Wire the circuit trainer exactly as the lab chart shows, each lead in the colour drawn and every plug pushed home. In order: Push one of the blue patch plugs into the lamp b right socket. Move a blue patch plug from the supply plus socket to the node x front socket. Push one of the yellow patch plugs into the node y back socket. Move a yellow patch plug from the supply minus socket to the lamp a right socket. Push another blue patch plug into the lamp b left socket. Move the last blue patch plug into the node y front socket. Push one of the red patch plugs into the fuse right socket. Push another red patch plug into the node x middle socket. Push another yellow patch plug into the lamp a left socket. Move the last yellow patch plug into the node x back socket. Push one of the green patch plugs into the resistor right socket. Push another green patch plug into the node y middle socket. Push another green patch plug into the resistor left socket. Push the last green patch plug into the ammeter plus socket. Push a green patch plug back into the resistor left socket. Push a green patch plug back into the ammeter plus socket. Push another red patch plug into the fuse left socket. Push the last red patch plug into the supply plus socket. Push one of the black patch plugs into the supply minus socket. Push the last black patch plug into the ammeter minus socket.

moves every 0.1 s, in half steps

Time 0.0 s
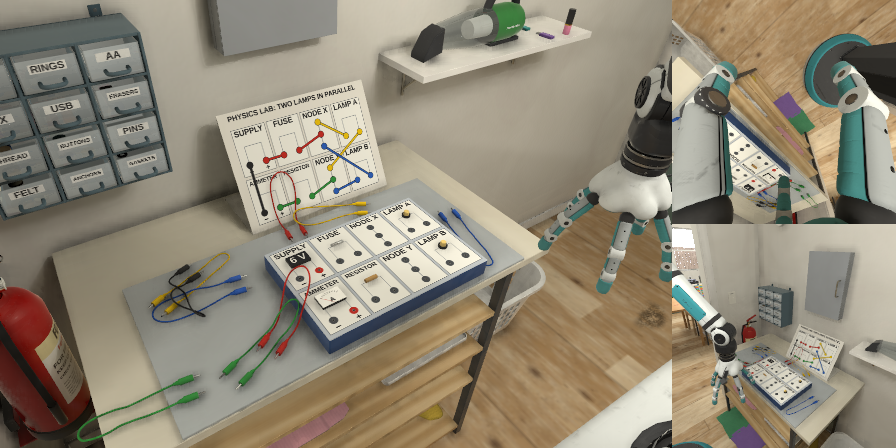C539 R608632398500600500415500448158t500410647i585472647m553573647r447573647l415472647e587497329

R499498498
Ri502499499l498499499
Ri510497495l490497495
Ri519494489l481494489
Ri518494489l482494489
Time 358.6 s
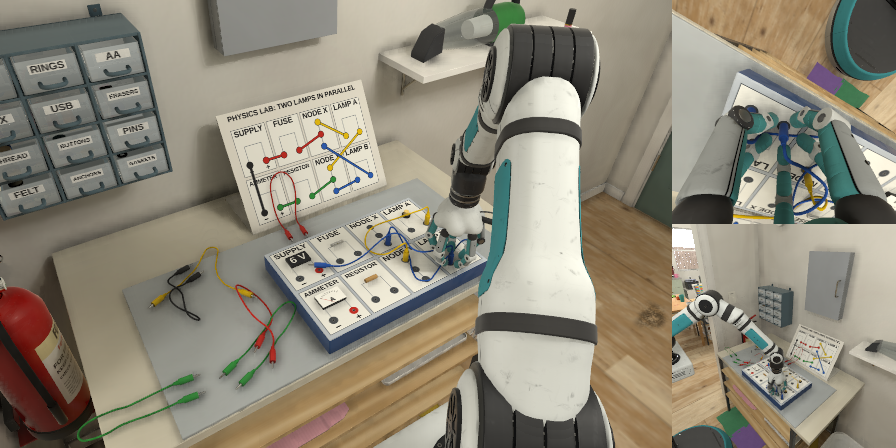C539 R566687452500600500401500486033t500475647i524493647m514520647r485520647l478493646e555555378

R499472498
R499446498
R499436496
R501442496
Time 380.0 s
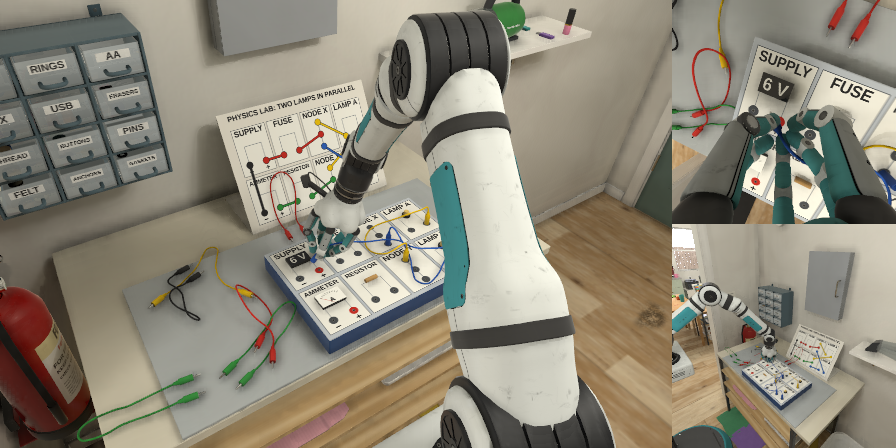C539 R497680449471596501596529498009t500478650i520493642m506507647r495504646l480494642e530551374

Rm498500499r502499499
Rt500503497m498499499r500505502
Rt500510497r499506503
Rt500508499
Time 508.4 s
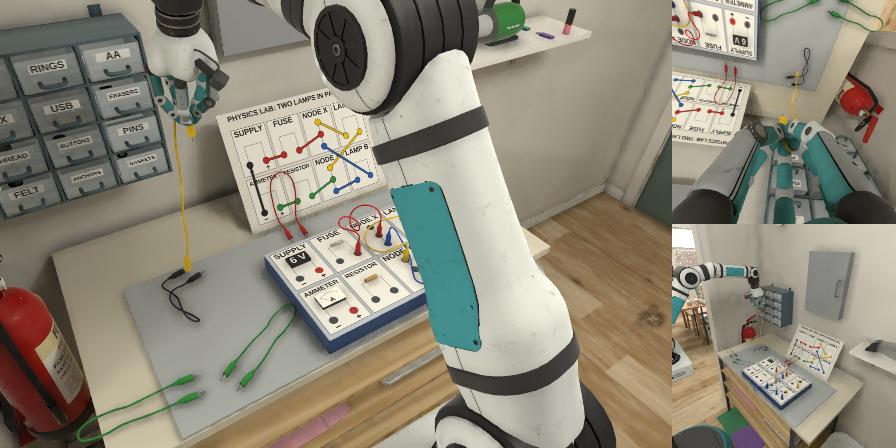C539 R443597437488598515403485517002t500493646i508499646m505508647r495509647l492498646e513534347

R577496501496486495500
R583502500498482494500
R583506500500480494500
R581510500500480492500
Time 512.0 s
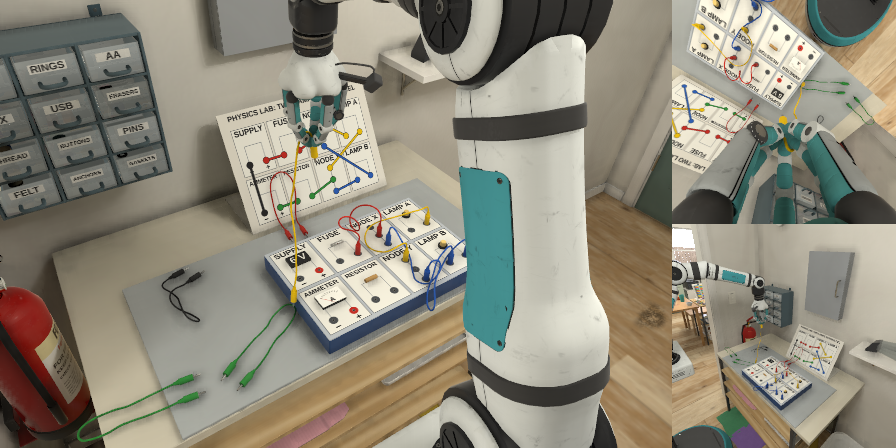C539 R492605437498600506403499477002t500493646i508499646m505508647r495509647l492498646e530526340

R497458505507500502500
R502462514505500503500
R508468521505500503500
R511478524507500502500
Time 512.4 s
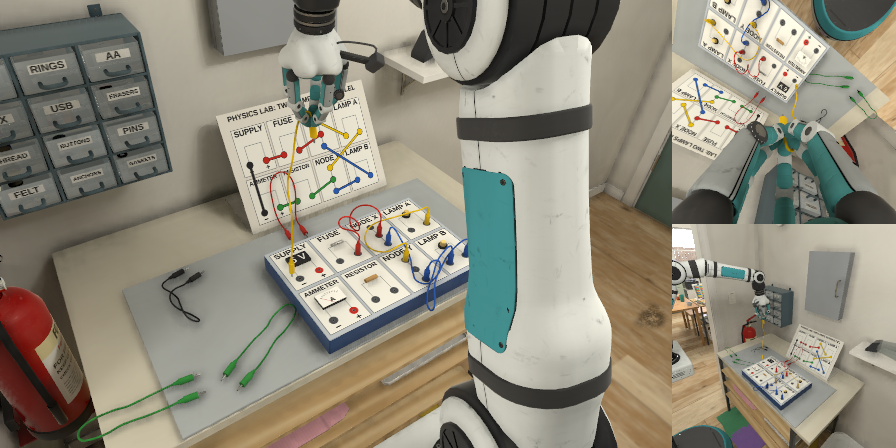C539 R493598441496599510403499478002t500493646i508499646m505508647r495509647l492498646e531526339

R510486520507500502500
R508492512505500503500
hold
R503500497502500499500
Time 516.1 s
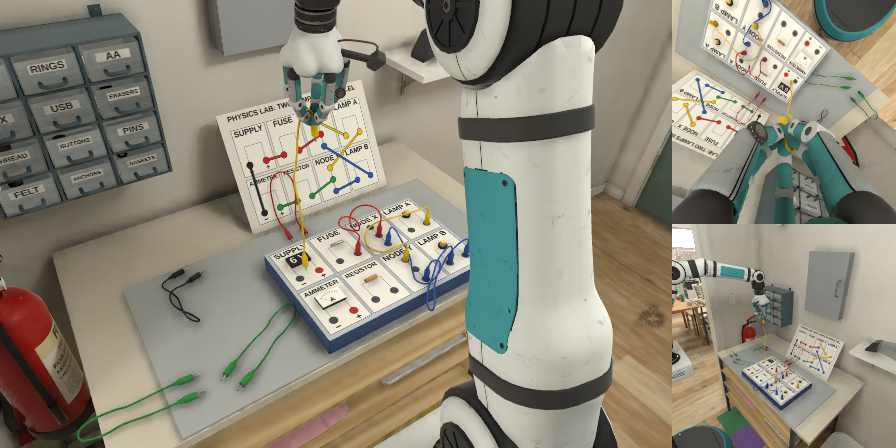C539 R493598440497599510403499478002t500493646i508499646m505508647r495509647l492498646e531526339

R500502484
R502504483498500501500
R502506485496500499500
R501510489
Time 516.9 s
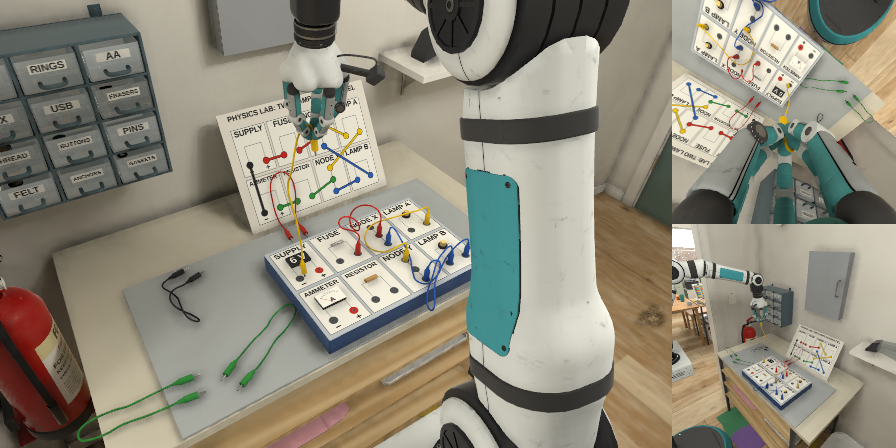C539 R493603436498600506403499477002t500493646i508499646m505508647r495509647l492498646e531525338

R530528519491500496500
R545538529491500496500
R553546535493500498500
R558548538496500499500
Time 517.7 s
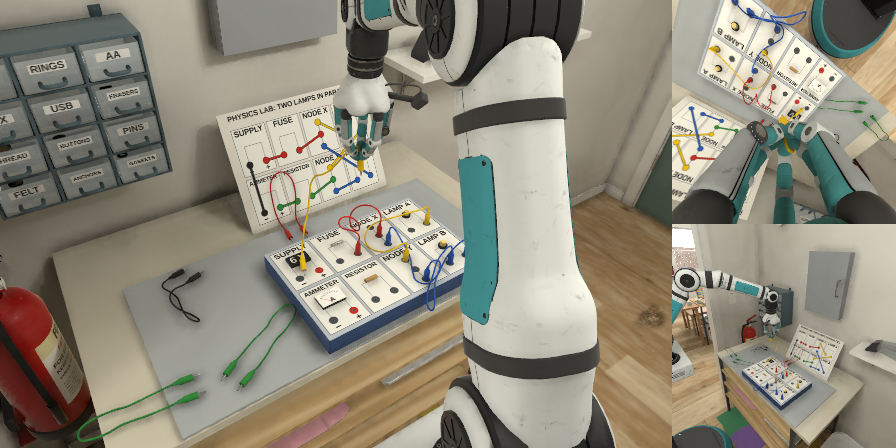C539 R515623452500600499403499477002t500493646i508499646m505508647r495509647l492498646e534533355

R559552540
R558552538
R556554538
R556554536
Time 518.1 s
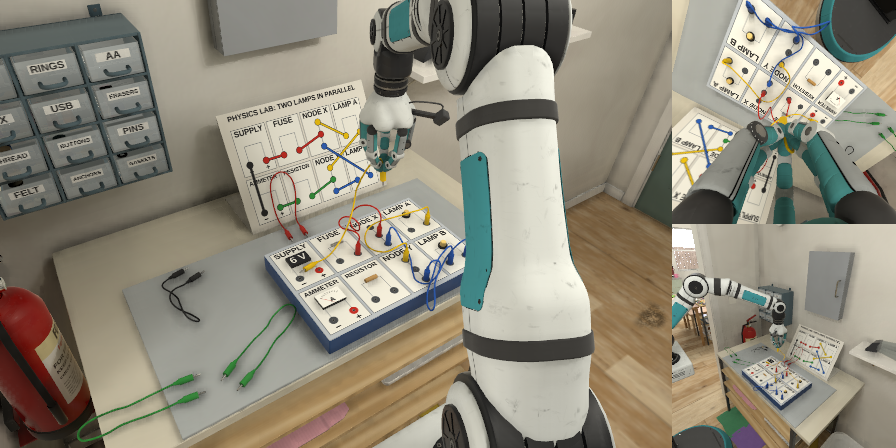C539 R527635461500600499403499478002t500493646i508499646m505508647r495509647l492498646e537540364

R556556536
R555556535
R555558533
R553558533
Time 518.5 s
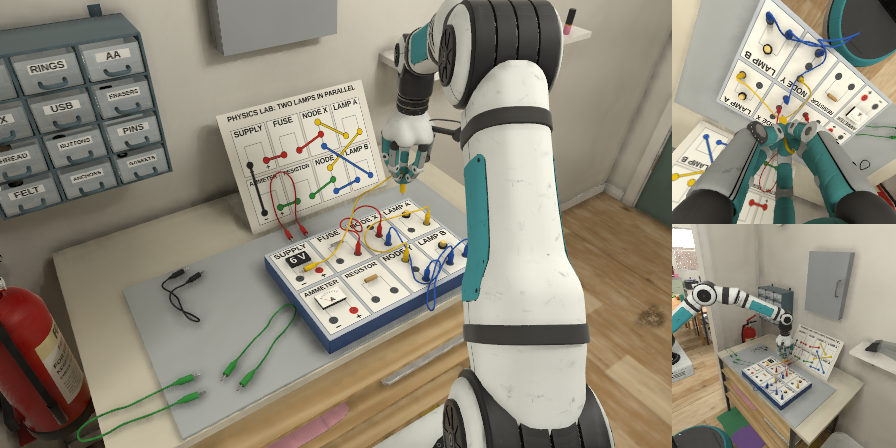C539 R539647469500600499403499477002t500493646i508499646m505508647r495509647l492498646e541548372

R550560532
R545566529
R540570526
R530570519
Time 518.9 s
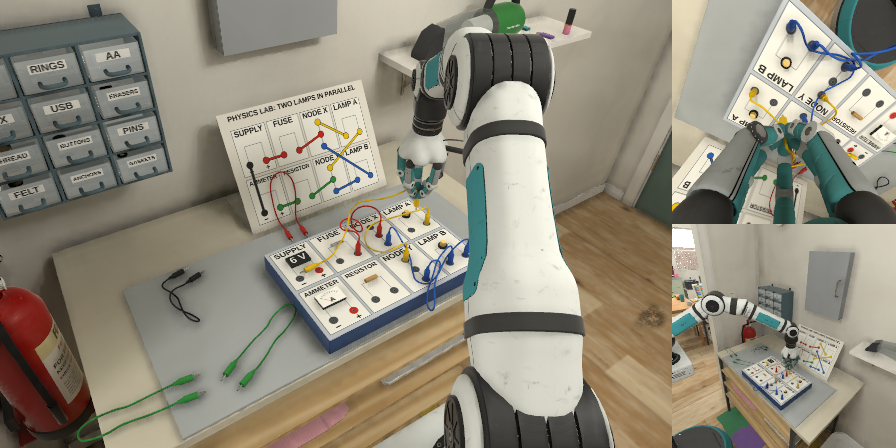C539 R548662475500600499403499477002t500493646i508499646m505508647r495509647l492498646e545558381

R520568511
R512558505
R507544502
R502522499
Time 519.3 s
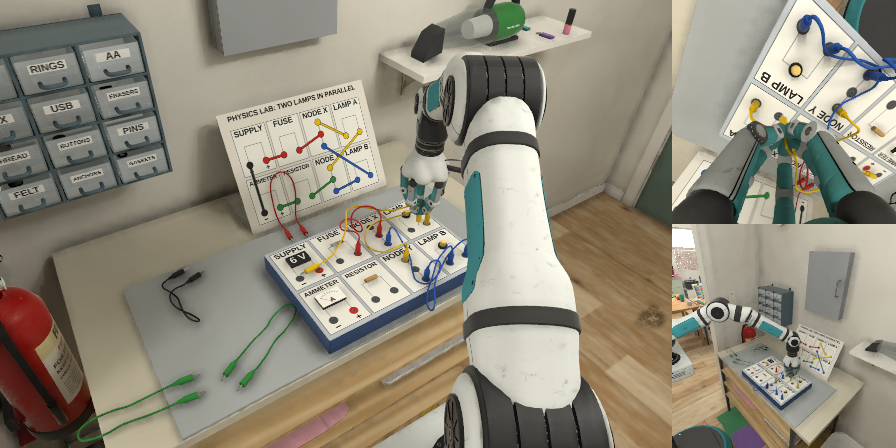C539 R551674477500600499403500478002t500493646i508499646m505508647r495509647l492498646e547566385

hold
R499498498
hold
hold
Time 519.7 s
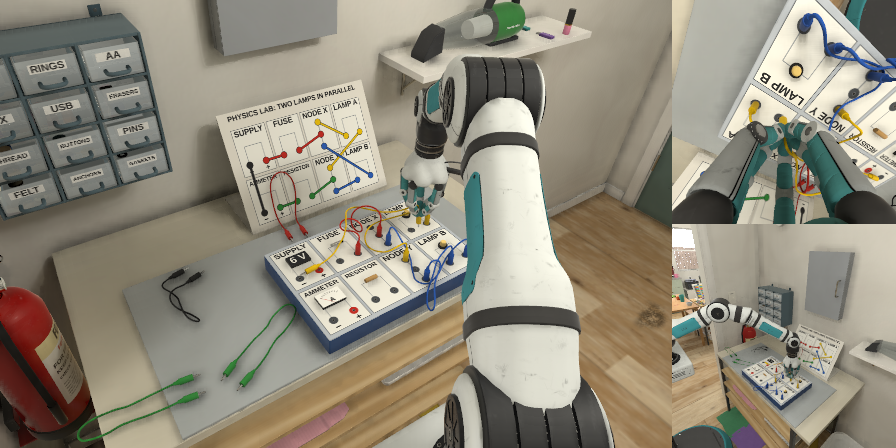C539 R551675477500600500403500478002t500493646i508499646m505508647r495509647l492498646e547567386

hold
hold
hold
R493506506
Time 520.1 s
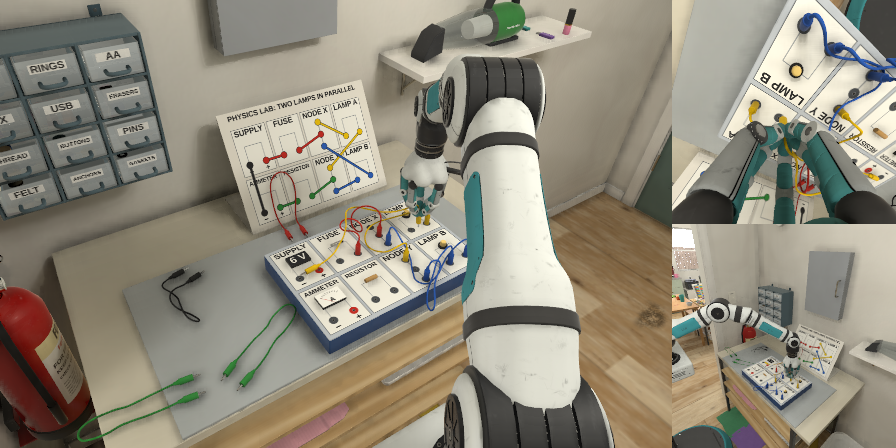C539 R551675477500600500403500478002t500493646i508499646m505508647r495509647l492498646e547566386

R487516512
R485520513
R489514507
R494508502
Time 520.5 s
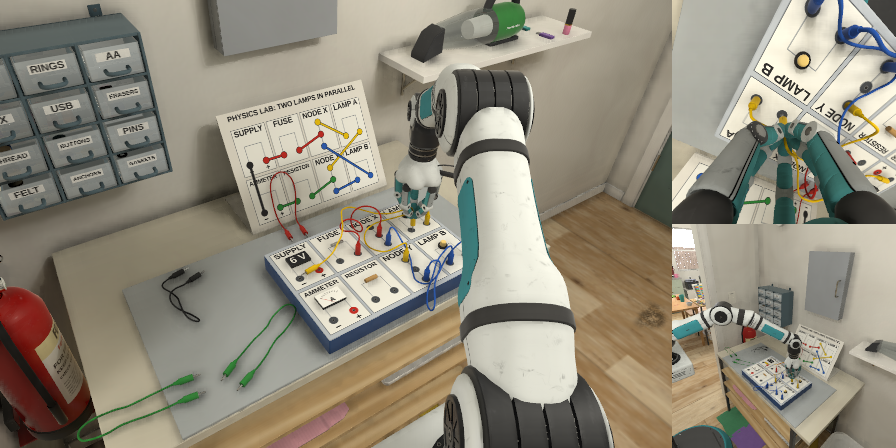C539 R548679480500600500403500478002t500493646i508499646m505508647r495509647l492498646e546571388

hold
hold
hold
hold
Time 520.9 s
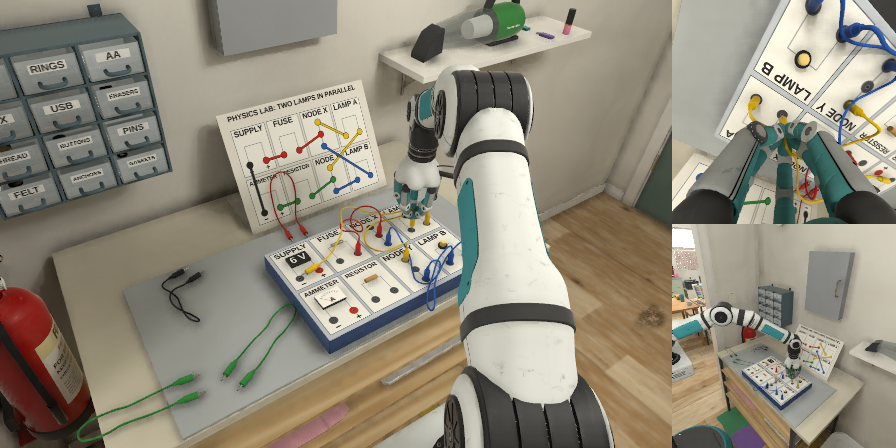C539 R548679480500600500403500478002t500493646i508499646m505508647r495509647l492498646e545571388

hold
R499496496
hold
R499498496
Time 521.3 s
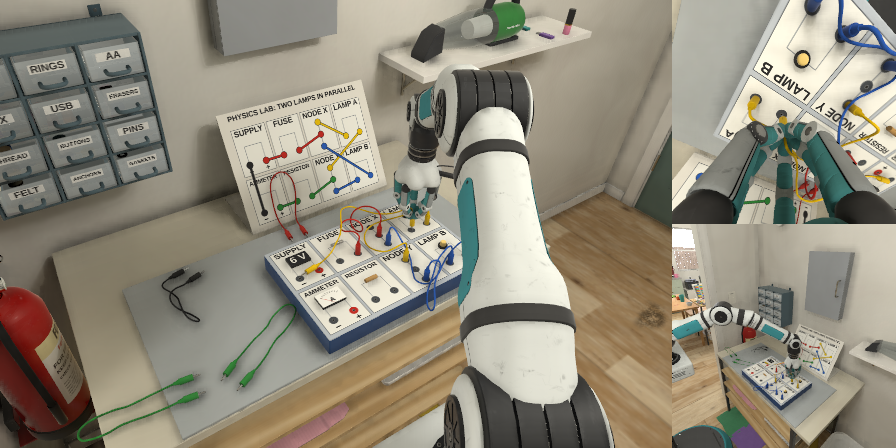C539 R548679480500600500403500478002t500493646i508499646m505508647r495509647l492498646e545571388

hold
hold
R500498500
R501500502
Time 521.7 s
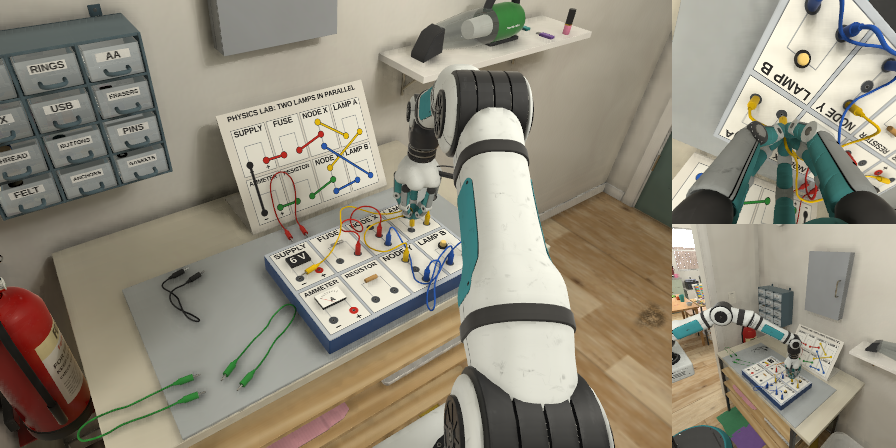C539 R548679480500600500403500478002t500493646i508499646m505508647r495509647l492498646e545571388

R498502501
R498502499
R498502499
R498502499
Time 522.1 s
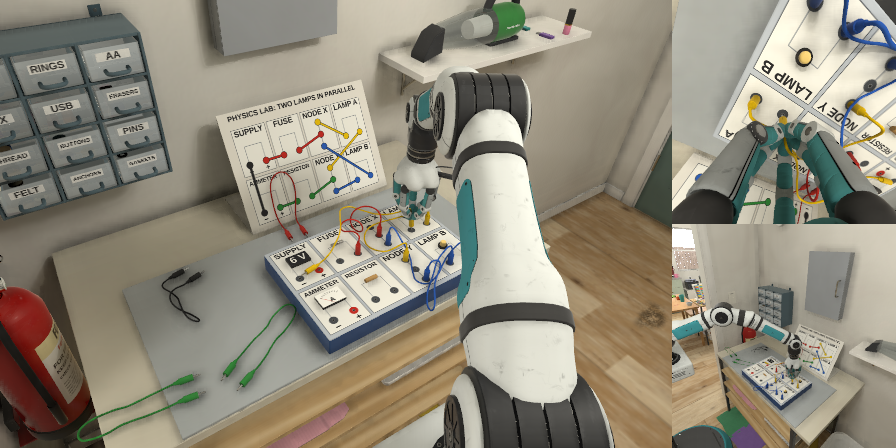C539 R547680480500600500403500478002t500493646i508499646m505508647r495509647l492498646e545572388

R498502499
R498502499
R499502498
R499502498
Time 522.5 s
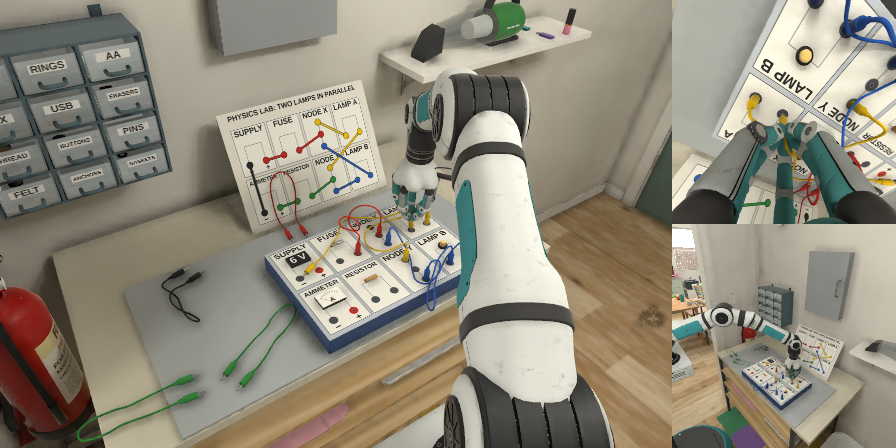C539 R547680480500600500403500478002t500493646i508499646m505508647r495509647l492498646e545573389

R501502498
R503502497
R505502496
R505502496
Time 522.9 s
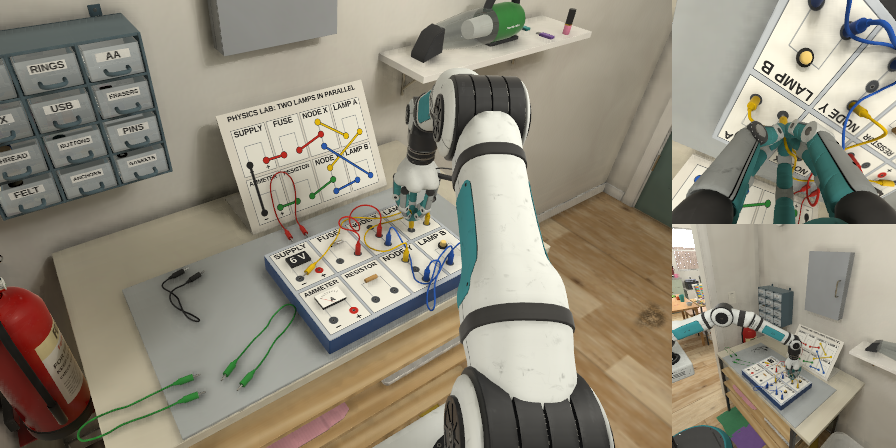C539 R547681480500600500403500477002t500493646i508499646m505508647r495509647l492498646e545573389

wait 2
R501502498
hold
R501504498
R501508498
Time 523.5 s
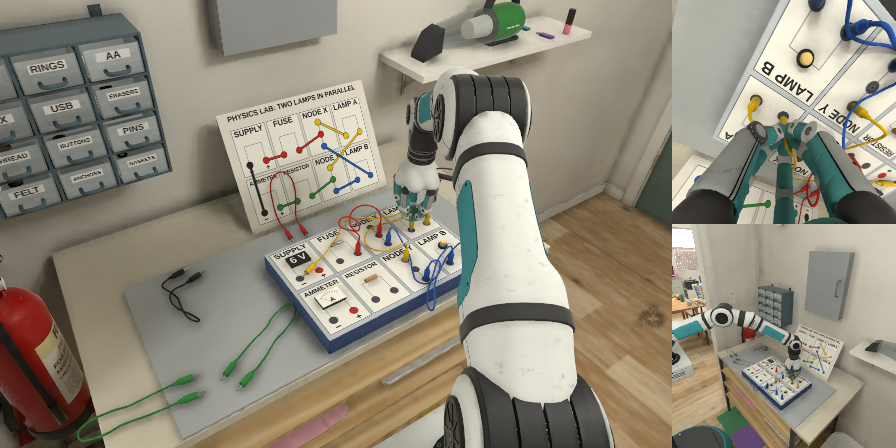C539 R548681480500600500403500477002t500493646i508499646m505508647r495509647l492498646e545573389

R501514498
R501516498
R501518498t500501499i498499499m498496498r502496498l503500499
R501522498t500502498i496499499m497494496r503493496l504500498
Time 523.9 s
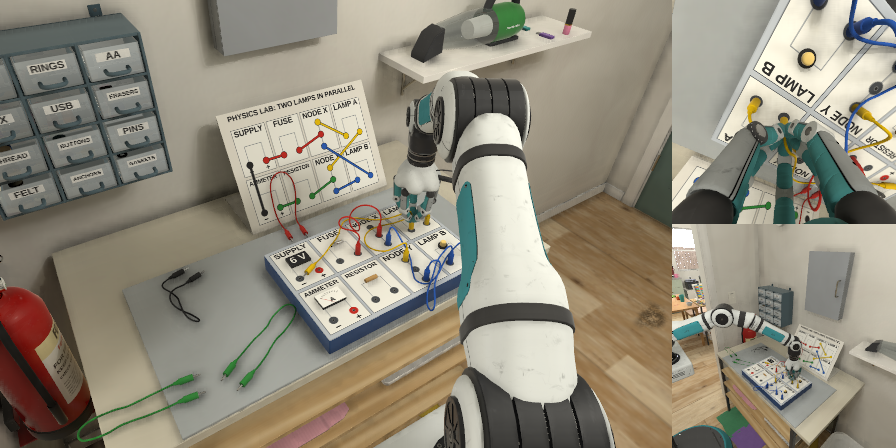C539 R548682481500600500403500477002t500493646i508499646m505508647r495509647l492498646e545574389

R501524496t500503498i494499498m495491495r504490495l506501497
R501524496t500506496i491500497m494490492r505487493l509502495
R499524496t500509496i489501495m492488492l511503494
R499522496t500512494i487503493m490488490r506487492l512505492
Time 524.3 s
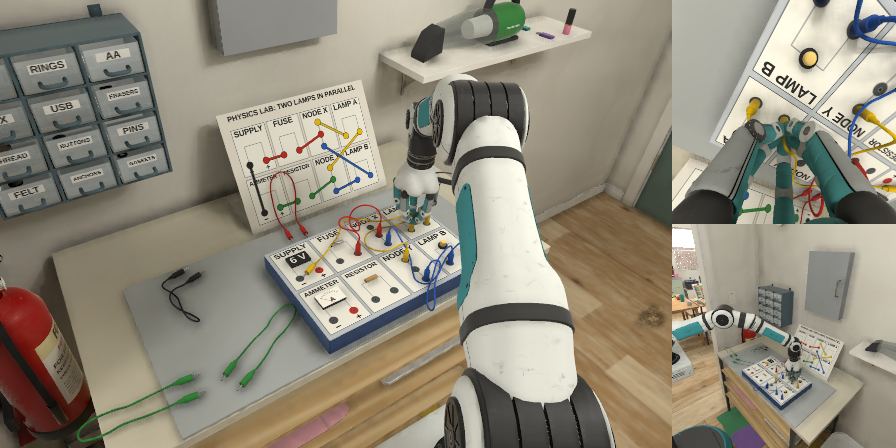C539 R548683481500600500403500478001t500491647i508496647m506506646r495506646l492496647e545575390

R500526494
R500528494
R502528493t500503498i497502498m498499499r501498499l503502499
R503530495t500506497i495504496m497498499r502497498l505504498
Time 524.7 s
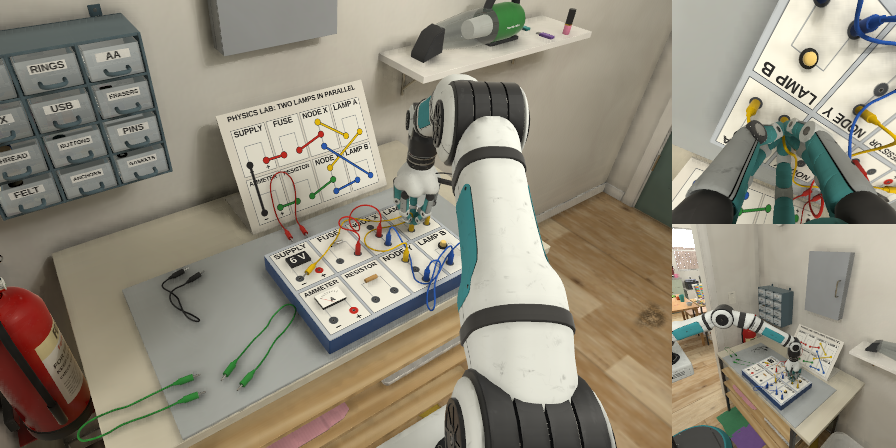C539 R548684481500600501403500478001t500491647i508496647m505506646r495507646l492496646e545575390

Rt500508495i494506495m495497498r503496497l507505496
R501530496t500511494i492506493m493494497r505493495l509506494
R498528494t500512493i489506492m492491494r507490493l512505493
Rt500513493i487505492m491489493r508487492l513505491
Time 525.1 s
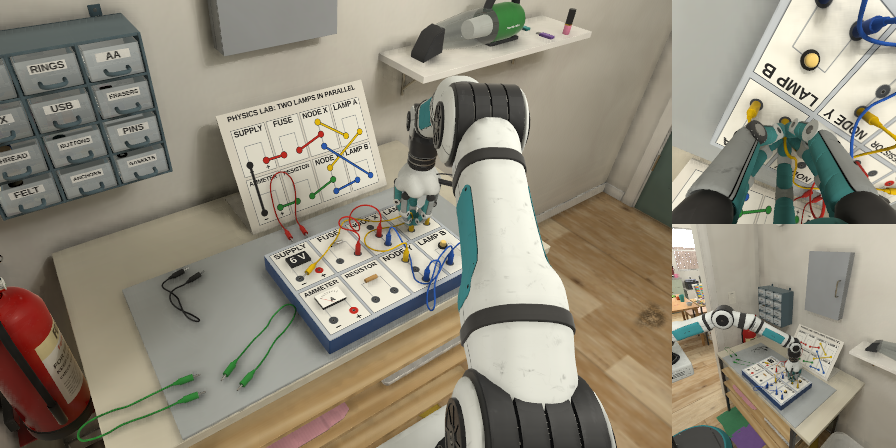C539 R548684481500600501403500477002t500493646i509499645m505509648r495508647l492499646e546576390

R496530495
hold
R498530494
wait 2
Rt500489500i508498501m505506501r495506501l492498501
hold
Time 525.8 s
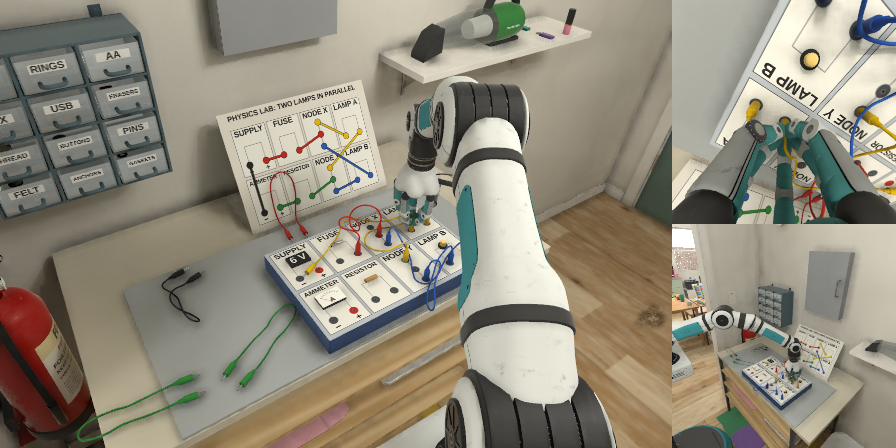C539 R548685481500600501403500477005t500490646i510498645m506509647r494509646l490498646e546576390

Rt500489500r495507501l492498501
Rt500488499i508498500m504507500r496507500l492498500
Rt500490499i508497500m504507500r496507500l492497500
Rt500494501i507497500m504506500r495506500l492497500
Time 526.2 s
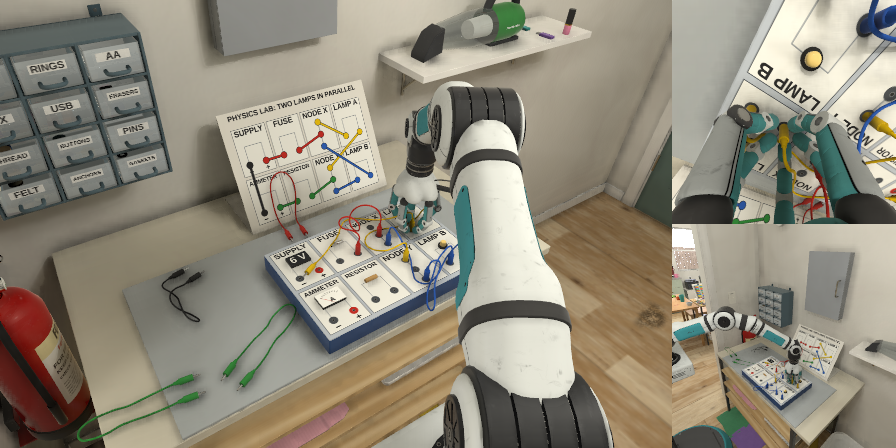C539 R548688480500600500403500477028t500475645i520495646m512517648r488517647l482495646e545577390

Rt500499502i505497501m503503500r497504500l493497501
Rt500501501m502501499l496498501
hold
hold
R499468498
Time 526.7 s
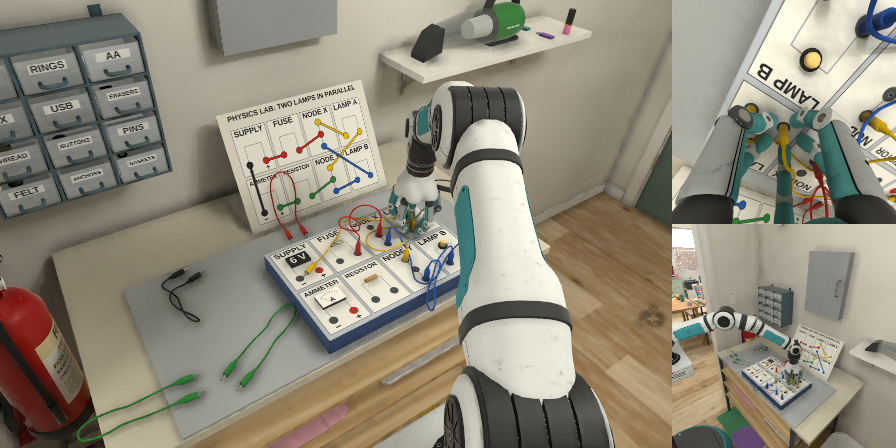C539 R548688480500600500403500478033t500475646i523493646m514519647r486520647l478493646e546577390

R499438498
R499428498
R501440496
R499444498
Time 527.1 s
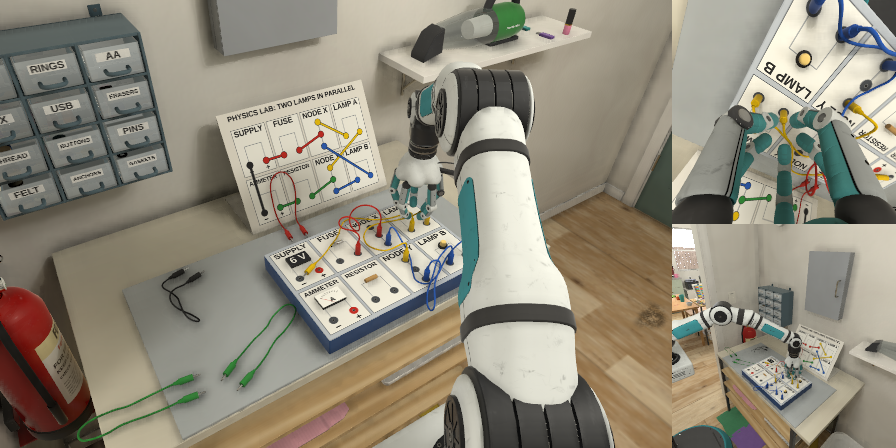C539 R548676480500600500403500478033t500475646i523493646m514519647r486520647l477493646e546570387

R499440498
R499432498
R501424498
R501418498
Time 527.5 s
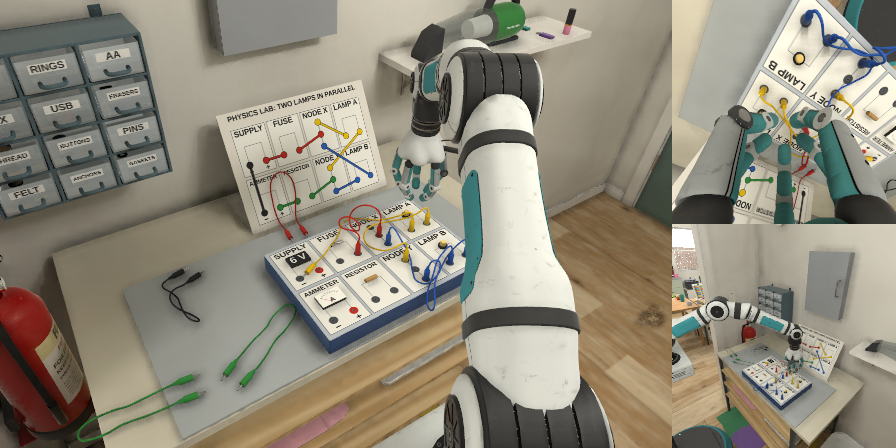C539 R548662481500600500403500478033t500475646i523493646m514519647r486520647l477493646e545564384

R499418496
R499418498
R499424498
R501452498
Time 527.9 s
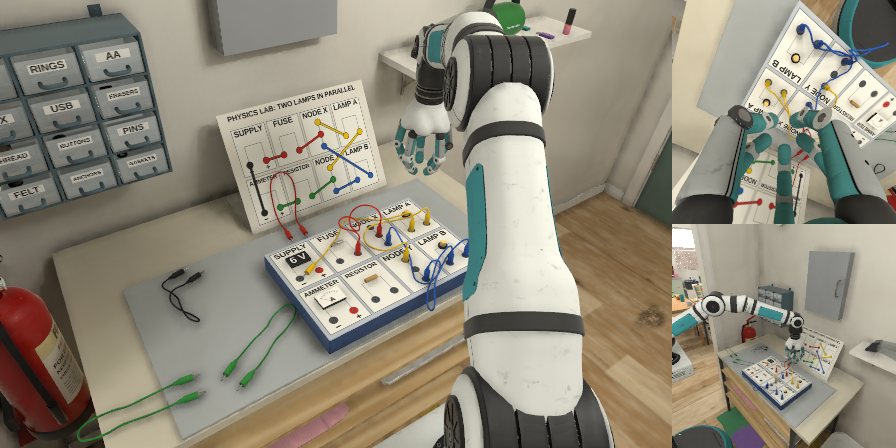C539 R548645480500600500403500478033t500475646i523493646m514519647r486520647l477493646e545559381

R499482498
hold
hold
hold
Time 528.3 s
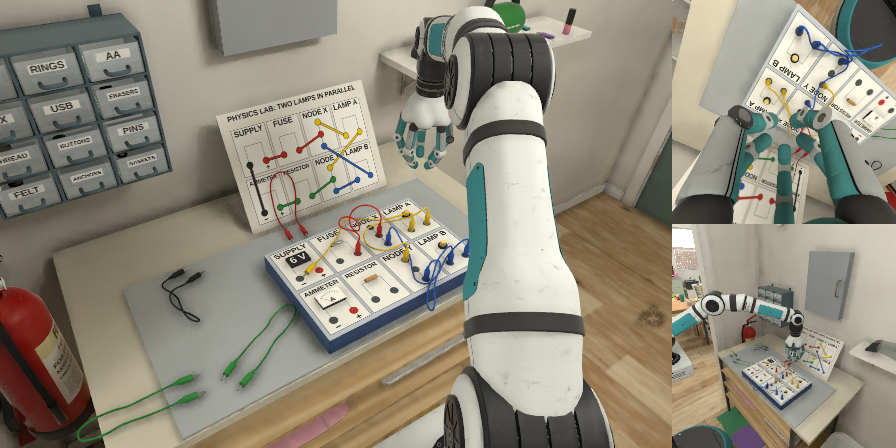C539 R548643480500600500403500478033t500475646i523493646m514519647r486520647l477493646e545558381

hold
R484498488t500500493i563479500m501502486r499501486l437479500
R467498478t500498488i585472487l415472487
R457496472t500498489
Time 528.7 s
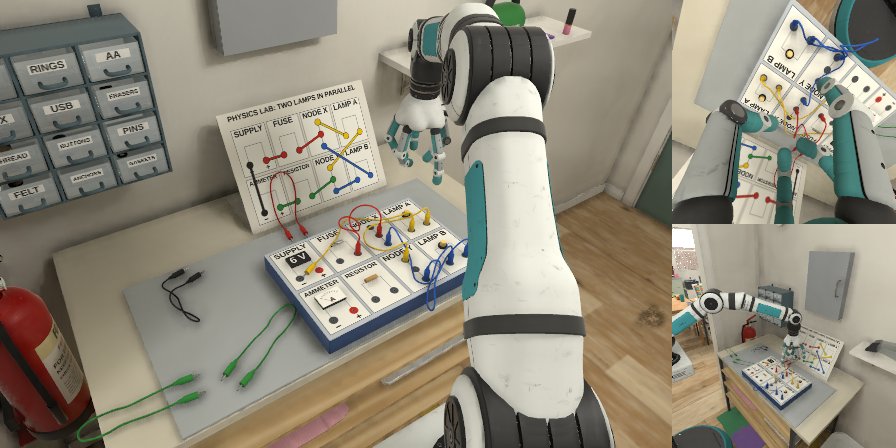C539 R543643478500600500403500477032t500475638i585473648m514519634r487519635l415473648e544556379

R460496474r498502496
R460498474i514495489m501501499l486495489
R462498475t500500499i508497493l492497493
R477498484i506498495l494498495
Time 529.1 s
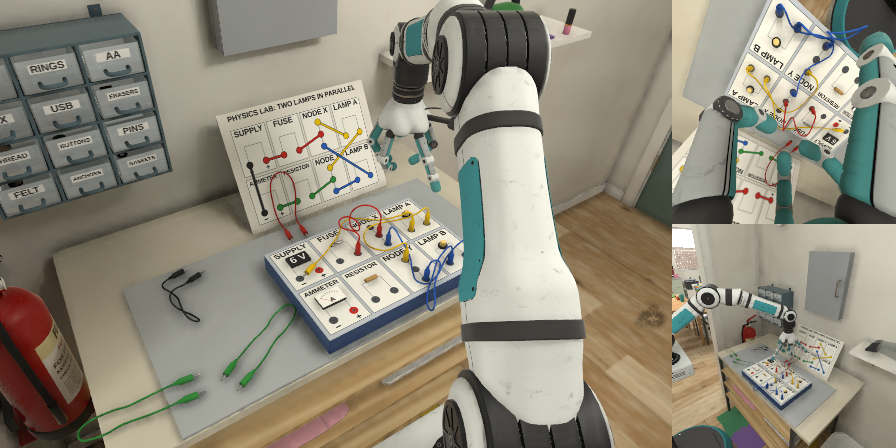C539 R536643473500600500403500478036t500474634i609465633m515521633r485521633l391465633e540551375

hold
Rt500500499
hold
Ri505499495l495499495
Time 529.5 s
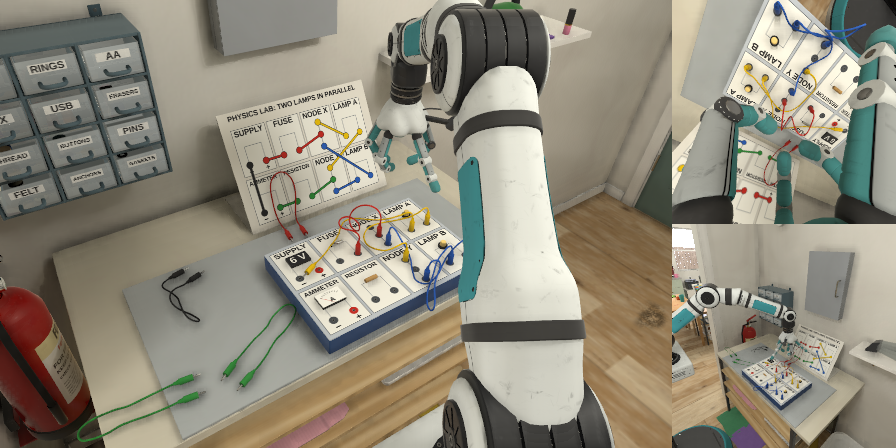C539 R535643473500600500403500478036t500474633i612464630m515521633r485521633l388463630e540551375

Ri496501503l504501503
Ri484505512l516505513
Ri484505513l516505513
Ri484505511l516505511
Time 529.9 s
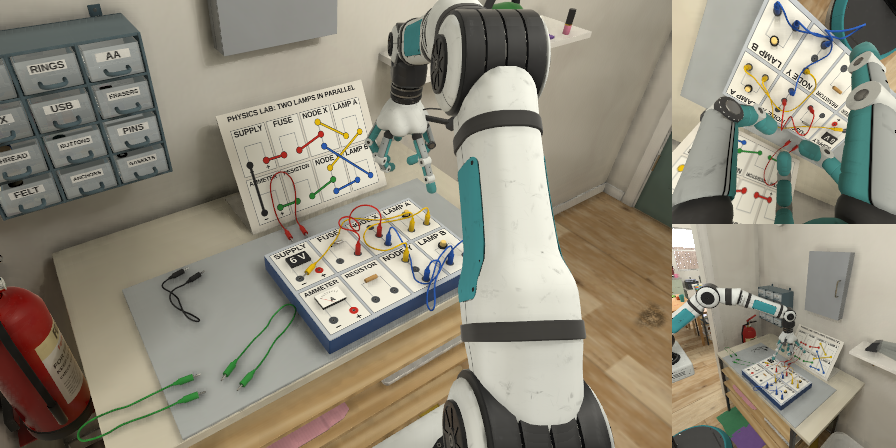C539 R535643473500600500403500478036t500474633i600467639m515521633r485521633l399467639e540551375

Ri483506510l517506510
Ri482506509l517506509
Ri482506508l518506508
Ri481506506l512504505
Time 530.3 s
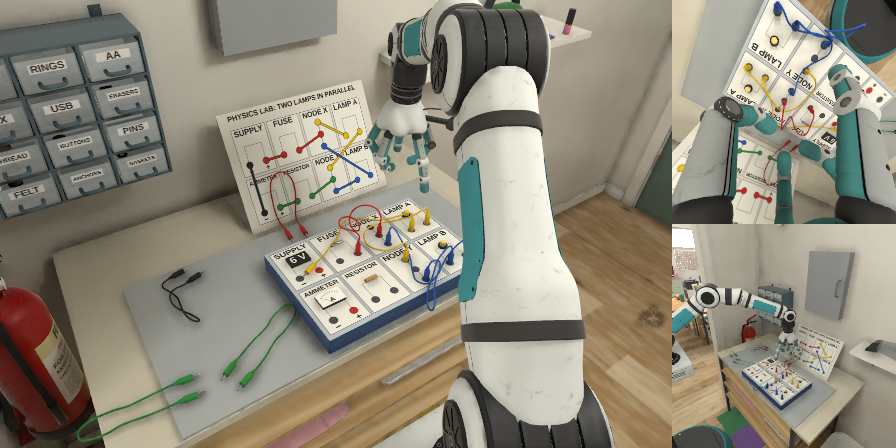C539 R535643473500600500403500478036t500474633i580474650m515521633r485521633l423475652e540551375

Ri481506505l507502502
Ri481506504l505501501
Ri481506502l505502501
Ri484505501l508503501
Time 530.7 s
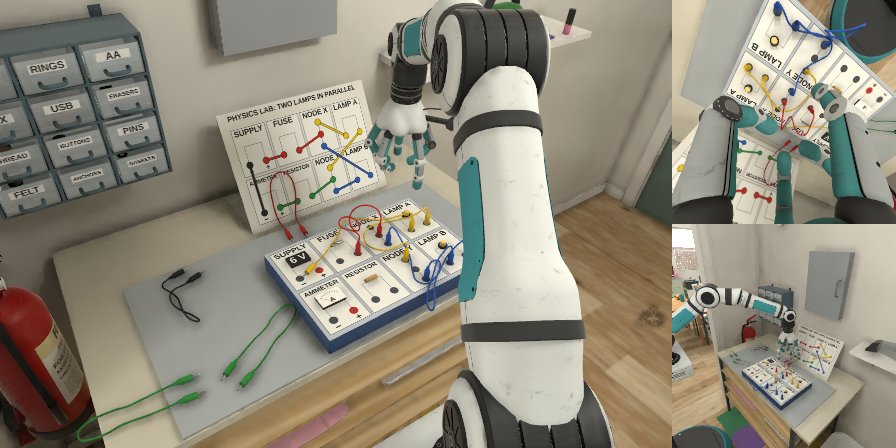C539 R535643473500600500403500478035t500475633i558481654m515521633r485521633l431477654e540551375

R496498495500504500500i488504500l509503501
R477498484498518501500i491503499l508503501
R455498471499534502500i493502499l508503500
R440496465497552503500i494502498l508502500
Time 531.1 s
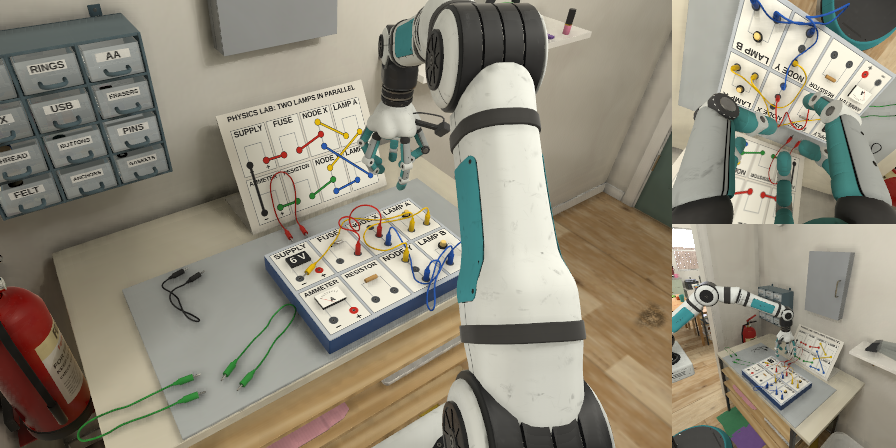C539 R530643470499600499400499490036t500474633i547485653m515521633r485521633l440481655e538549373

R435496462495562504500i494502498l507502500
R440498463493568504500i494502498l507502499
R445498465491568505500i494502498l506502499
R449498466491568505500i495502497l506502499
